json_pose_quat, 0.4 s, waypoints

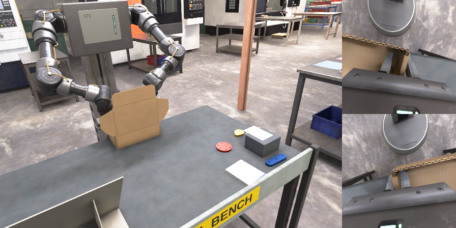R 345 -126 18, -29 2 -96, 6 100 0, 10. L 368 116 25, -24 1 -97, 3 100 0, 33. Base. Camera 1476 -387 680, -77 46 -45, 53 84 -5
{"right": {"position": [0.345, -0.126, 0.018], "rotation": [0.146, -0.031, -0.989, -0.006], "gripper": 0.010}, "left": {"position": [0.368, 0.116, 0.025], "rotation": [0.121, -0.016, -0.993, -0.002], "gripper": 0.033}, "base": [0.000, 0.000, 0.000]}

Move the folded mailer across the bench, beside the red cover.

{"right": {"position": [0.340, -0.128, 0.010], "rotation": [0.166, -0.028, -0.986, -0.004], "gripper": 0.008}, "left": {"position": [0.369, 0.115, 0.027], "rotation": [0.122, -0.015, -0.992, -0.001], "gripper": 0.000}}
